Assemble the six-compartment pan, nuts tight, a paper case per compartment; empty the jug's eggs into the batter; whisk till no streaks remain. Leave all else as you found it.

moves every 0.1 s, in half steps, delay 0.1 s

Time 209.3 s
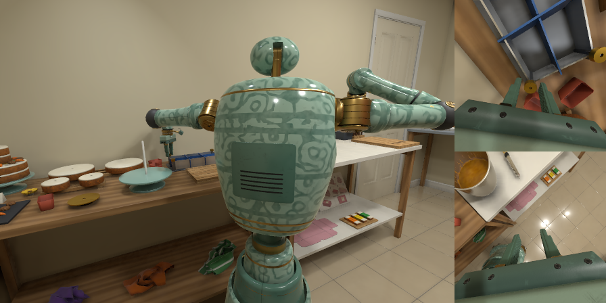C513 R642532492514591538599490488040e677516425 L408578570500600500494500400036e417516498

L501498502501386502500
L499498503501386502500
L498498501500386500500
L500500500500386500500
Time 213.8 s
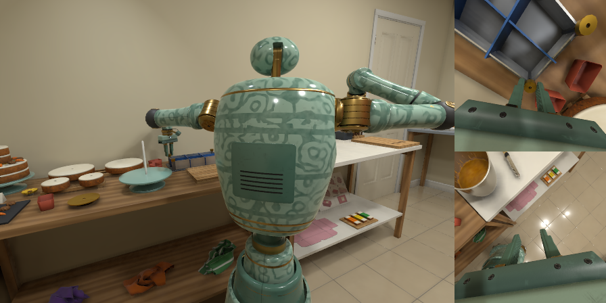C513 R642532492514591538599490488040e677516425 L408578570500600500431500428024e417516498

hold
hold
L499500498499530498500
L499500498499554498500
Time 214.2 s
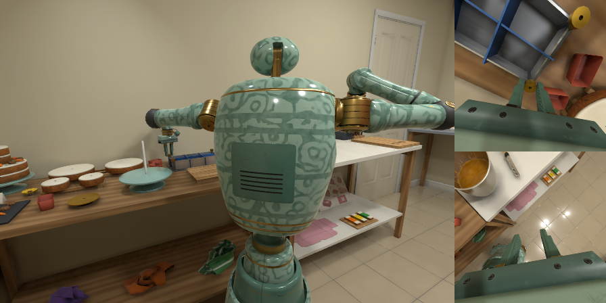C513 R642532492514591538599490488040e677516425 L408578570500600500426500432024e417516498

L500500500500540500500
hold
hold
hold
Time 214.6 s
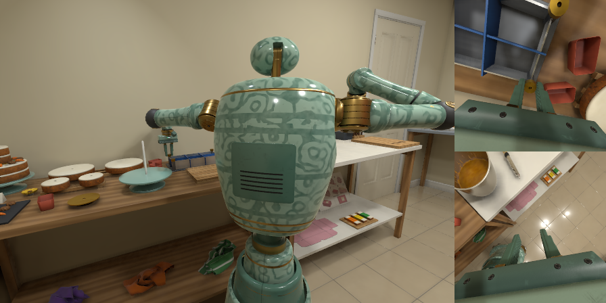C513 R642532492514591538599490488040e677516425 L408578569500600500413500451022e417516498

L500500500500500500518
hold
L499498498
hold
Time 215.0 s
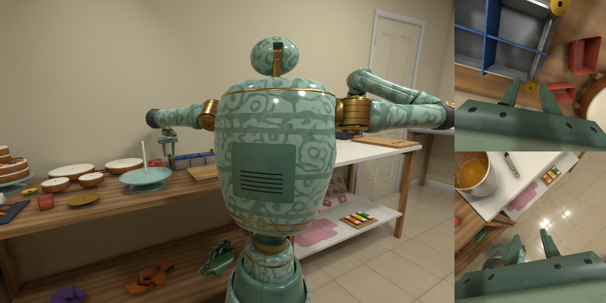C513 R642532492514591538599490488040e677516425 L408578570500600500413500452040e417516498

L499492498500486500500
L500480500500464500500
L500464500501438502500
L500452500501416502500
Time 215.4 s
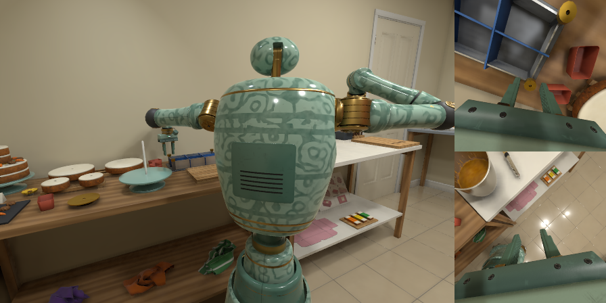C513 R642532492514591538599490488040e677516425 L408574570500600500428500430040e417515497

L499448498500406500500
L498452494500404500500
L492468482500412500500
L484486463500426500500
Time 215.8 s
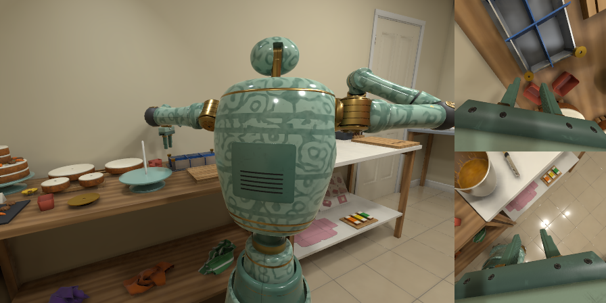C513 R642532493514591538599490488040e677516425 L407564567500600500497500400040e416513496

L476502447500436500494e478464453
L472508440498436501500
L471510438500436500500
L470512436500438500500
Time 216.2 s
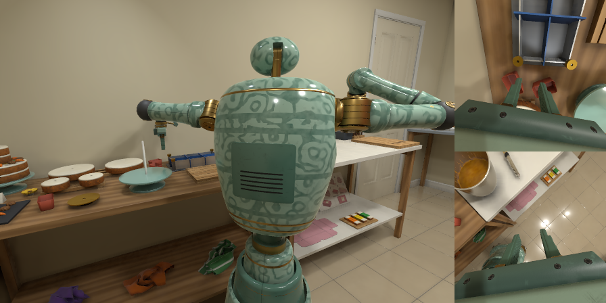C513 R642532492514591538599490488040e677516425 L401566556500600500539500408034e412504484

L472512435500438500500
L471516438500438500500
L477528451500450500500
L486546471500472500500
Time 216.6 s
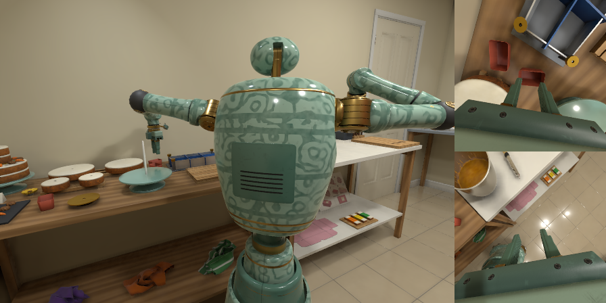C513 R642532492514591538599490488040e677516425 L396570543500600500575500433034e411496475

L494546487497488499500
L499524496
L499504498500500500500
hold
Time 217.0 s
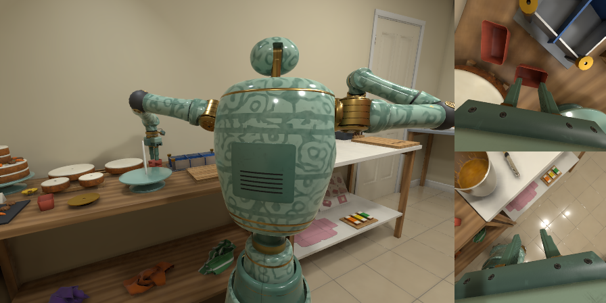C513 R642532492514591538599490488040e677516425 L395577541500600499578499438034e411497475

hold
hold
hold
hold
L502522499500502500500
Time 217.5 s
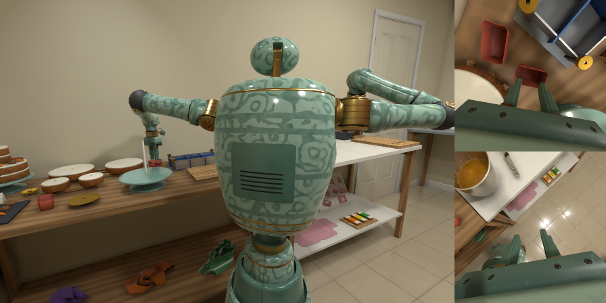C513 R642532492514591538599490488040e677516425 L395577541500600500578500437034e411497475

L502544499
L500548500501502502500
L500540500
L500524500
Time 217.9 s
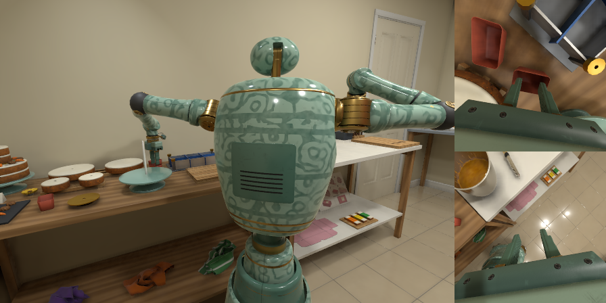C513 R641532492514591538599490488040e677516425 L395585542500600500577500436034e410500478

L500508500500500500512
L499502498
hold
hold
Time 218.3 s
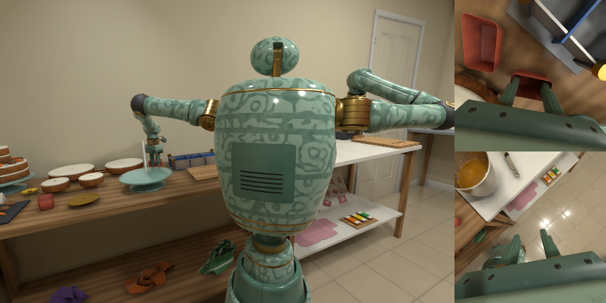C513 R642532492514591538599490488040e677516425 L395587542499600500577500436045e410500478

hold
L500486500
L500466500
L500440500
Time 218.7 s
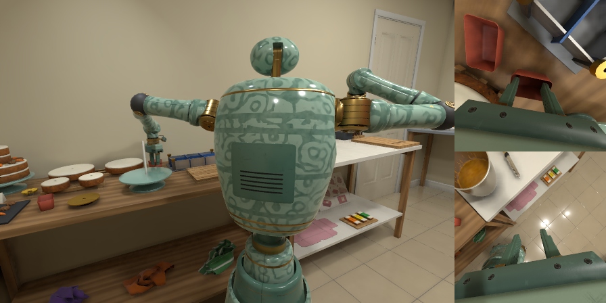C513 R642532492514591538599490488040e677516425 L395584542499600500577500436045e411499477

L503420501500498500500e499480479
L512412511500486500500
L522416522502472499500
L537448534500458500500
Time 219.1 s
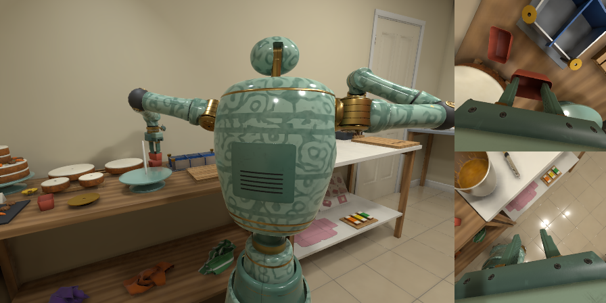C513 R642532492514591538599490488040e677516425 L398566544499600501583501445045e411494474

L547480546500446500500
L552496550501440497500
L552498548502440499500
L551496546502440499500
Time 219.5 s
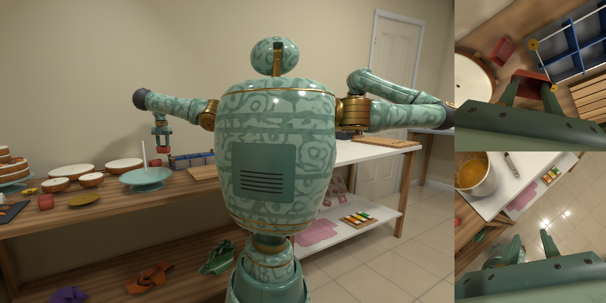C513 R642532492514591538599489488040e677516425 L408563554500600501599500485045e412496482

L549496547502438499500
L547496548502438499500e506546538
L547500546502442499500
L537514536502456499500
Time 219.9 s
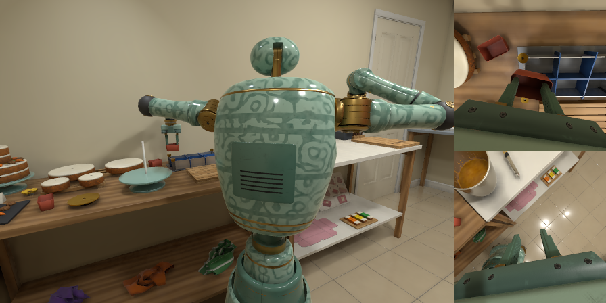C513 R642532492514591538599489488040e677516425 L419562564500600501595499530045e414505491

L524528522500472500500
L511522509500486500500
hold
hold
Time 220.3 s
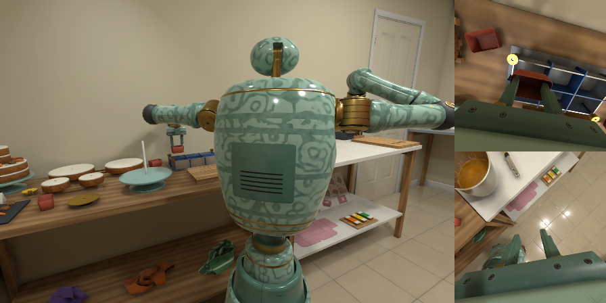C513 R642532492514591538599490488040e677516425 L422567567500600501590499543045e415511495

hold
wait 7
L497500499
hold
hold
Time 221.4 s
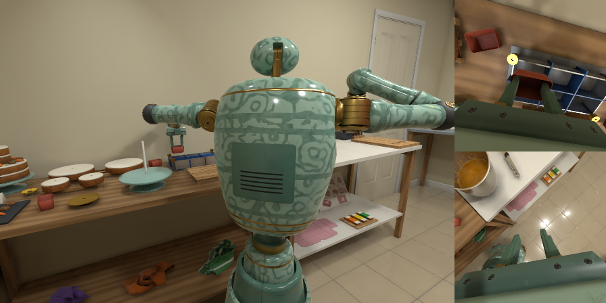C513 R642532492514591538599490488040e677516425 L422567567500600501591499543045e415511494

L500498500
L500502500
L501526502
L499550503
L499562503498498501500
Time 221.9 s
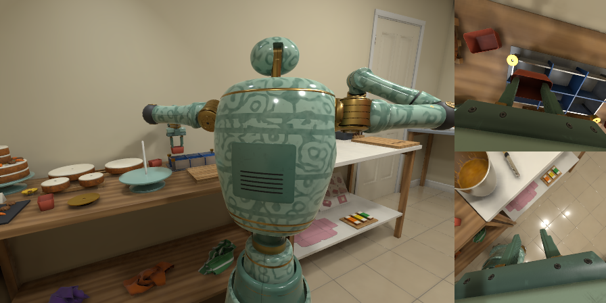C513 R642532492514591538599490488040e677516425 L422571568500600501591499542045e415513495

L500560500
L499552498
L499538498
L500528500
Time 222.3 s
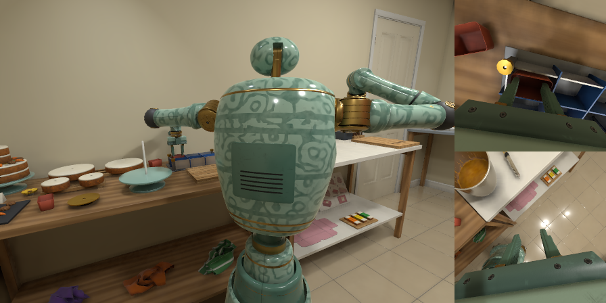C513 R642532492514591538599490488040e677516425 L422583568500600500590500543045e416517496

L500520500
hold
hold
hold
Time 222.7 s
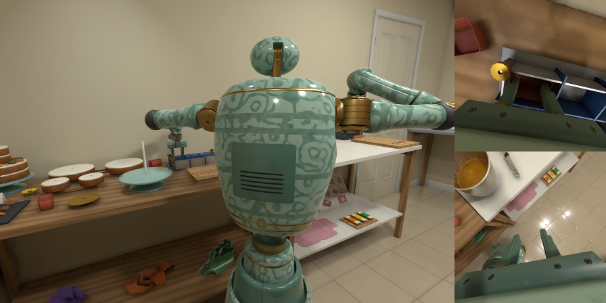C513 R642532492514591538599490488040e677516425 L422586568500600500590500543045e416518497

L500504500499500498490
hold
hold
L501498497
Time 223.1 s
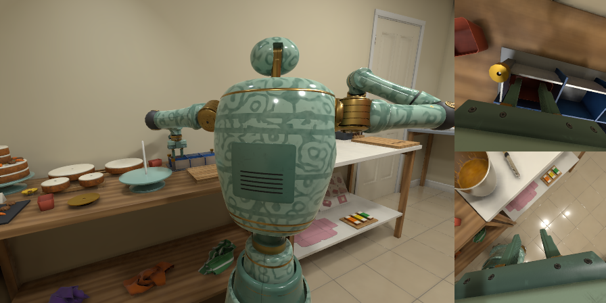C513 R642532492514591538599490488040e677516425 L422587568501600500590499543035e416518497

L501482497
L499458498
L504432501500502500500
L515412501500506500500
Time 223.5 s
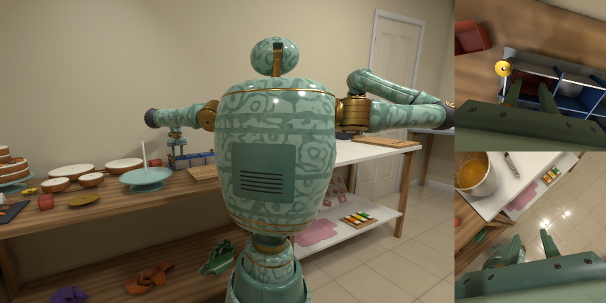C513 R642532492514591538599490488040e677516425 L422578568501600500590499543035e416515496

L543424503500516500500
L582462505500530500500
L609490506500538500500
L620500507500542500500
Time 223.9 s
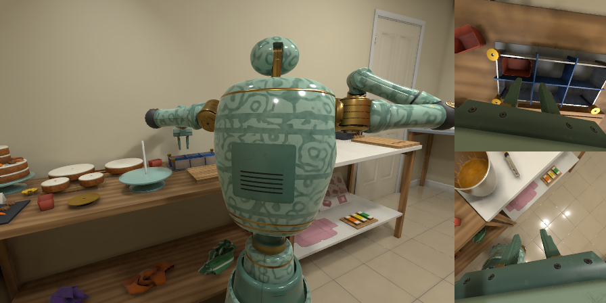C513 R642532492514591538599489488040e677516425 L438568569500600501597499524035e418519499

L621500509500544500500
L618500507500542500500
L618502507500542500500
L616502508499542498500
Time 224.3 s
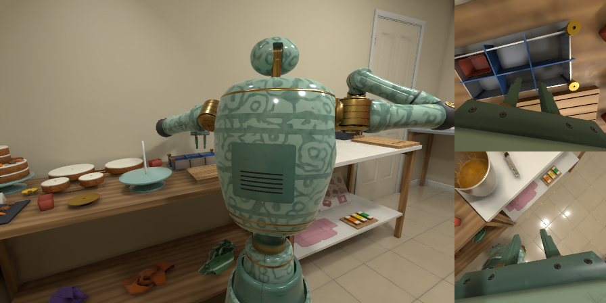C513 R642532492514591538599489488040e677516425 L465568571500600501600500491035e427530510

L618500507499542498500
L618500507500542500500
L618502507500542500500
L618500507499542498500
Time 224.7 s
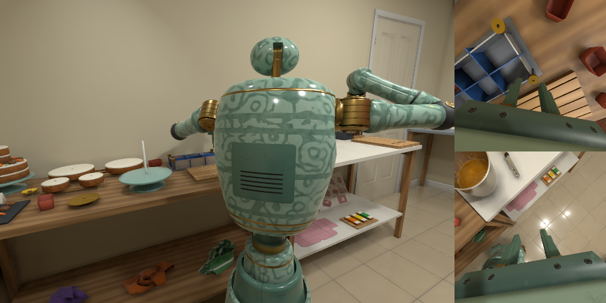C513 R642532492514591538599489488040e677516425 L491568573500600501592500460035e443536522

L618500505499542498500
L618500505500542500500e583496542
L614504507500540500500e586494537
L612506507500538500500e594508528
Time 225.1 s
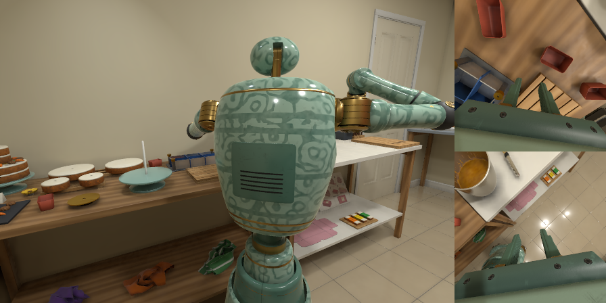C513 R642532492514591538599489488040e677516425 L517569574499600500574500433035e462536532

L588522505501530497500e578524514
L547544501501518497500e545538496
L516544499
L502524499
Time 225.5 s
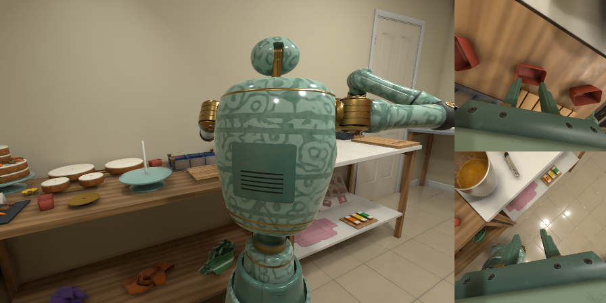C513 R642532492514591538599490488040e677516425 L530576575500600500563500422035e474542533

hold
L500498500500500500500
hold
hold
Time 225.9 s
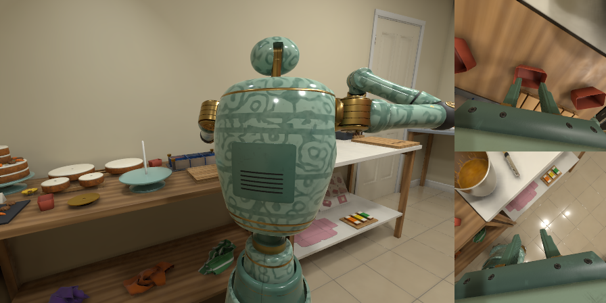C513 R642532492514591538599490488040e677516425 L530576575500600500563500422035e474542533

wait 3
L497524499
L497546499
L497550499
L498540501
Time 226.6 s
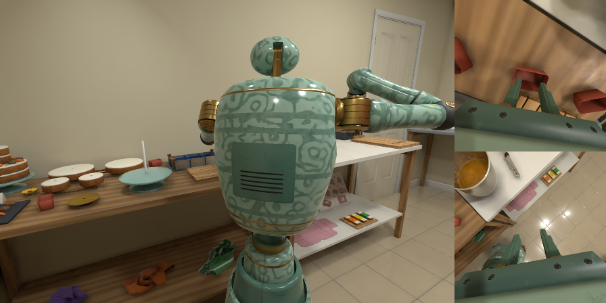C513 R642532492514591538599490488040e677516425 L529583575500600500563500422035e474547531

L500524500
L499508498502502499511
L499502498
L499502498500500500500
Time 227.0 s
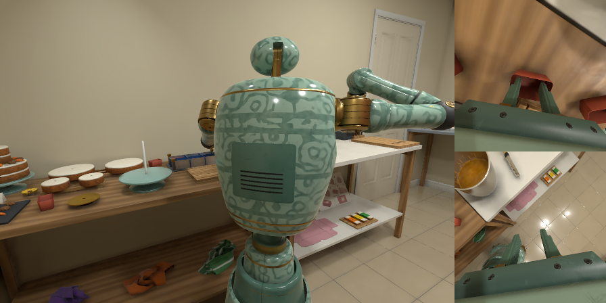C513 R642532492514591538599490488040e677516425 L529588575500600501562500422045e474549530

hold
hold
L500486500
L500466500e501486508
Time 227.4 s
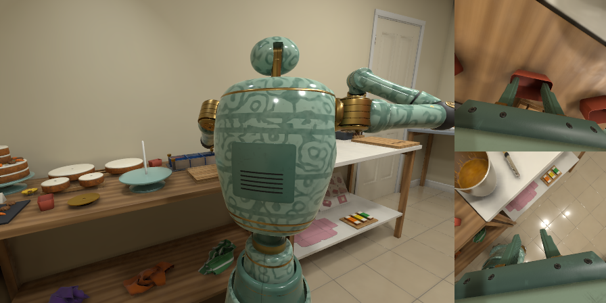C513 R642532492514591538599490488040e677516425 L529587575500600500562500422045e474548530

L500438500
L497420497500498500500
L478410499500486500500
L453414499500470500500
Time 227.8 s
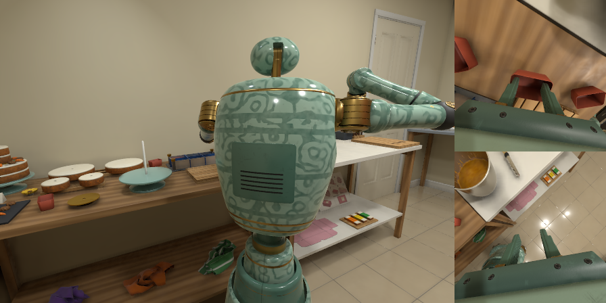C513 R642532492514591538599490488040e677516425 L528571575500600501566501425045e471538534

L421446497500448500500e421436497
L396480497497432499500e405458479
L383494497497424499500e402474465
L381496497500422500500e408478459
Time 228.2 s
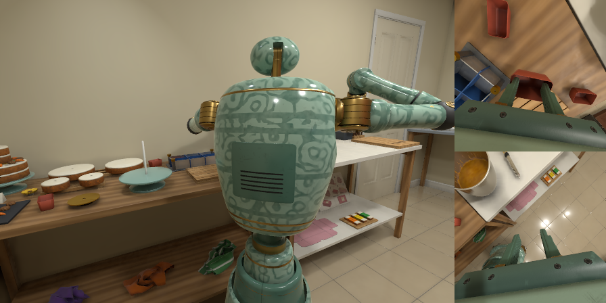C513 R642532492514591538599490488040e677516425 L507563575501600501593500463045e452528530

L380496495500422500500e413480453
L385496496498426501500
L389496497498428501500
L402498497500436500500
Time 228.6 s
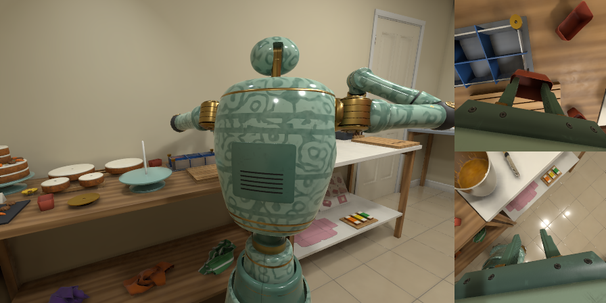C513 R642532492514591538599490488040e677516425 L482563574501600500598499519045e435523520

L429514496500454500500
L460528499500474500500
L481522500501488502500
hold
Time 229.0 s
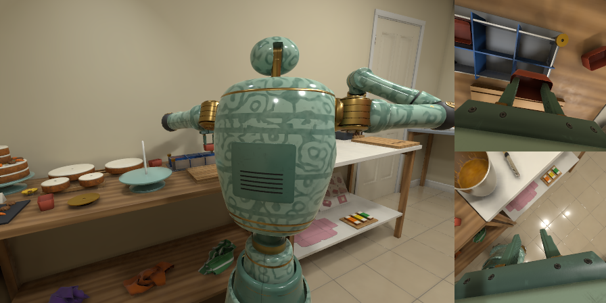C513 R642532492514591538599490488040e677516425 L471567574501600501590499543045e429522514

hold
hold
hold
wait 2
L502524499
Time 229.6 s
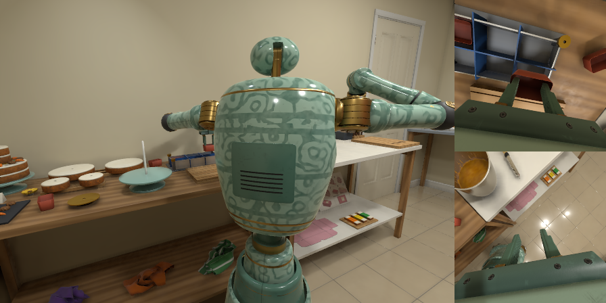C513 R642532492514591538599490488040e677516425 L471567574500600501590499543045e429522514

L504552501497500499500
L504562501
L502558499
L499550498
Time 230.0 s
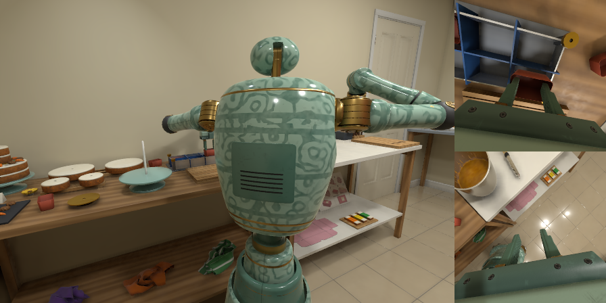C513 R642532493514591538599490488040e677516425 L472578574501600499591500543045e430527514

L499538498
L499528498
L499518498
L500508500
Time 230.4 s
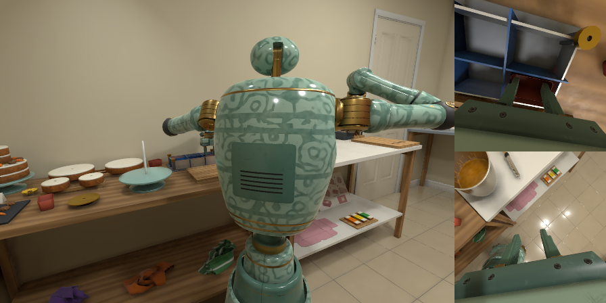C513 R642532492514591538599490488040e677516425 L472586574501600499591500543045e430529514

L500502500
hold
hold
L500502500500500500490
hold
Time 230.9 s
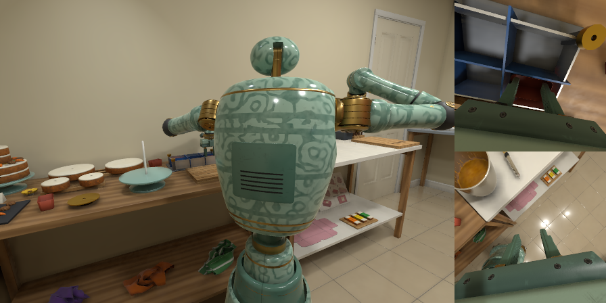C513 R642532492514591538599490488040e677516425 L472586574501600500590500543037e430529514

hold
hold
L499482498
L500454500
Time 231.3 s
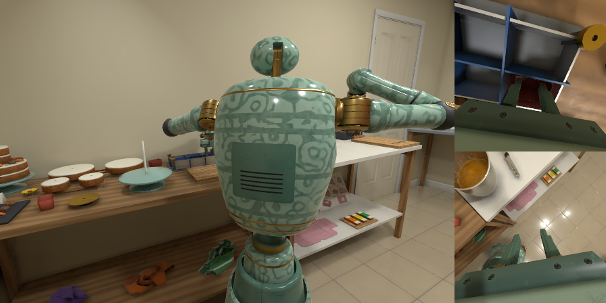C513 R642532492514591538599490488040e677516425 L472585574501600500591499543035e430528514

L508428497500502500500
L518412490500506500500
L546426479500516500500
L582464462500526500500
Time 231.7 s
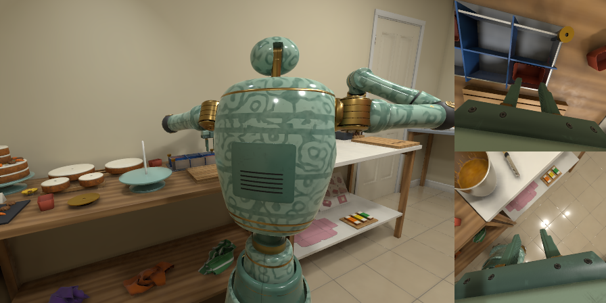C513 R642532492514591538599490488040e677516425 L477569571501600500593499537035e431524516

L606492450498534501500
L613500446498536501500
L613500448500536500500
L613500446499536498500
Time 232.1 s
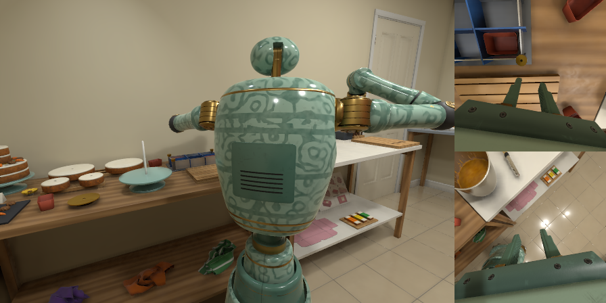C513 R642532492514591538599489488040e677516425 L501568560500600500599500511035e440526523

L611500447499534498500
L611500448500534500500e576518540
L611500448500536500500e587518539
L613500446499536498500e594512534
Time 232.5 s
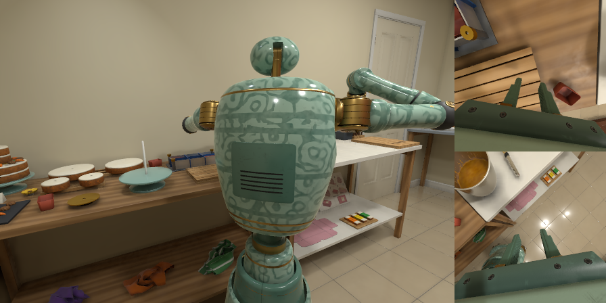C513 R642532492514591538599489488040e677516425 L525568549500600500599501484035e457529532

L611502447499534498500e598510529
L608506450499534498500e600512522
L585520459499528498500e581524509
L549542475499516498500e547540495
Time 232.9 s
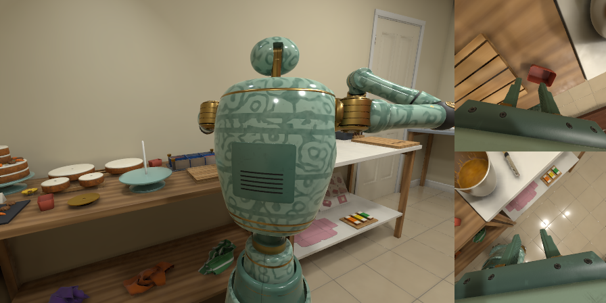C513 R642532492514591538599490488040e677516425 L549572538500600500591500460035e477532537

L520544489499506498500e518540490
L503522497
L500504500
L500500500
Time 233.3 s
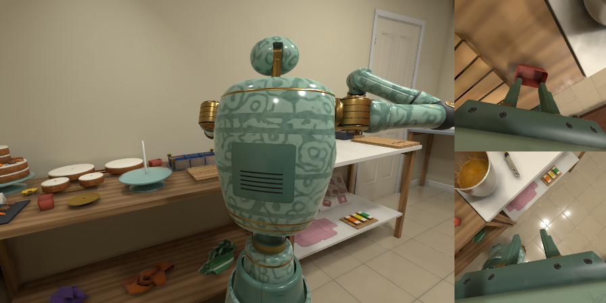C513 R642532492514591538599490488040e677516425 L551576537500600500591500458035e479537535

hold
hold
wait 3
L500522500
L501546502503500501500
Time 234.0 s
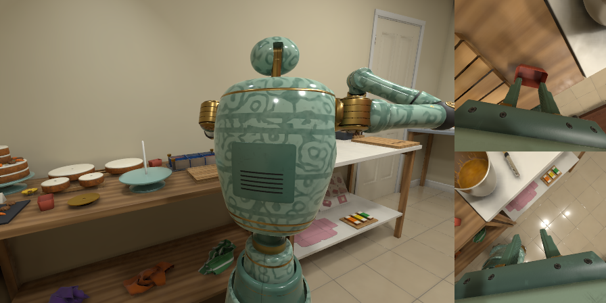C513 R642532492514591538599490488040e677516425 L551578537500600500591500458035e479538535

L501550502
L500540500
L499524498
L499510498500500500511
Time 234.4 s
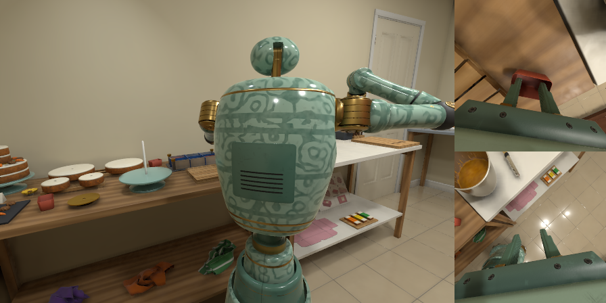C513 R642532492514591538599490488040e677516425 L551587537500600501591501458035e479544533

L500502500
hold
hold
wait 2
L500484500e501496502
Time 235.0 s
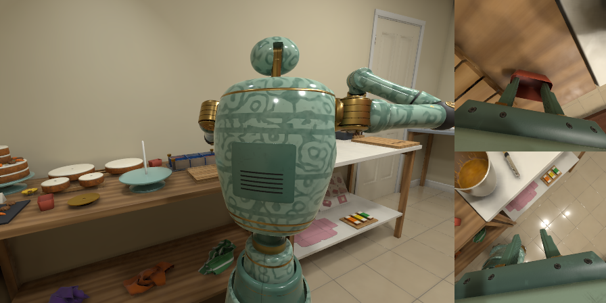C513 R642532492514591538599490488040e677516425 L551588538500600501591501458045e479544532

L500464500
L499436498
L494416500
L473412507500494500500e477432518
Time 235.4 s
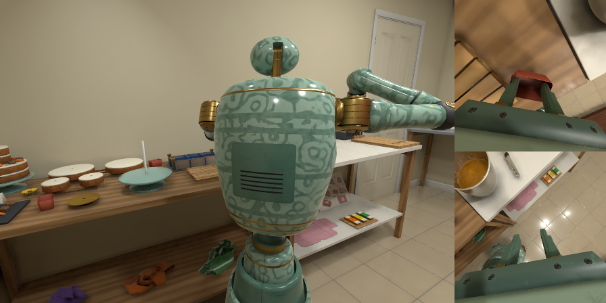C513 R642532492514591538599490488040e677516425 L550575538500600501591501458045e479535536

L446420514498486501500e450438508
L415452522498478501500e420460495
L393482527500474500500e396482480
L384496530500472500500e390490467
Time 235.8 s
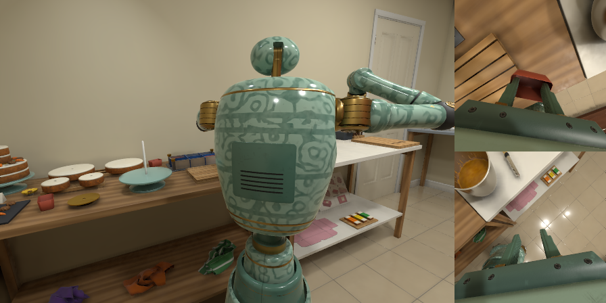C513 R642532492514591538599490488040e677516425 L533564542500600501596500472045e463526535

L382498531498470501500e395490457
L383498528498470501500e401490450
L383498528501472502500e408488446
L382498531501472502500e418486443
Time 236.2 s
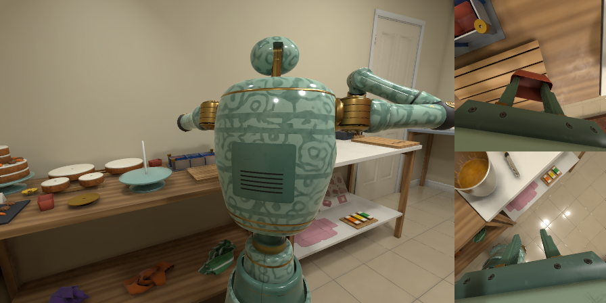C513 R642532492514591538599490488040e677516425 L508563549501600500600499494045e441524524

L382498531499470503500
L385498529498470501500
L385496529500472500500
L383496528501472502500
